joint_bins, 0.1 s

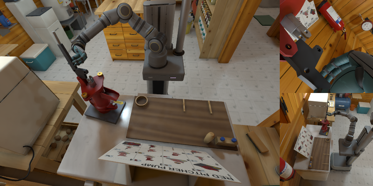R joints 109 46 55 82 -116 -79 -17, 405 -378 362, 98 -20 8, 19 97 14, 18, tips 12 23 104, 20 54 105, 5 54 105. Torso joints 581. Base. Camera 853 20 722, -62 -14 -78, -12 99 -9

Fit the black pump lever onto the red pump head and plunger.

126 129 127 127 127 129 128 11 128 128 128 128 128 128 128 128 128 128 128 128 128
